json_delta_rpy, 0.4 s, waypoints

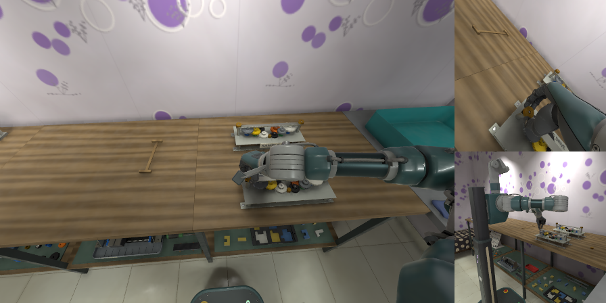R 437 -103 110, 0 1 -100, 95 30 0, 16, tips 12 32 124, 24 61 125, 6 65 125, -10 43 56, -22 42 51. Base. Camera 130 -9 589, 67 -5 -74, -7 -100 0

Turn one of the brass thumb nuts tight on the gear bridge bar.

{"arm": {"position": {"x": 2.2, "y": -0.5, "z": 0.3}, "rotation": {"roll": -0.2, "pitch": 0.0, "yaw": -33.3}, "grip": 0.01, "thumb": {"thumb_x": 6.7, "thumb_y": 25.1, "thumb_z": -9.1}, "index": {"index_x": -2.6, "index_y": -10.0, "index_z": -3.2}, "middle": {"middle_x": 0.0, "middle_y": -13.0, "middle_z": -6.0}, "ring": {"ring_x": -0.1, "ring_y": 0.3, "ring_z": -0.2}, "little": {"little_x": 0.4, "little_y": 0.0, "little_z": 0.0}}, "base": {"forward": 0.0, "left": -0.1, "turn_left": 0.0}}
